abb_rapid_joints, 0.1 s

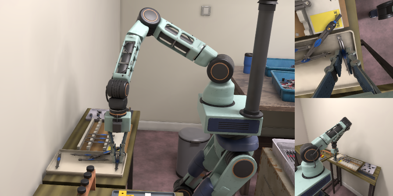R joints 14 58 56 111 -66 50 -14, 433 217 825, 0 1 -100, -100 -4 0, 13. Torso joints 369. Base. Camera 300 1355 1471, 2 -94 -33, -100 -3 4
MoveAbsJ [14.5,58.5,56.0,111.1,-66.0,50.4,-14.4], vmax, fine, tool0;
g_MoveTo 12.9;
Set_torso [368.6];
Set_base [0.0,0.0,0.0];

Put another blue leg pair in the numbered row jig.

MoveAbsJ [14.6,58.4,56.1,111.0,-65.8,50.4,-14.6], vmax, fine, tool0;
g_MoveTo 8.9;
Set_base [-0.1,0.0,0.0];
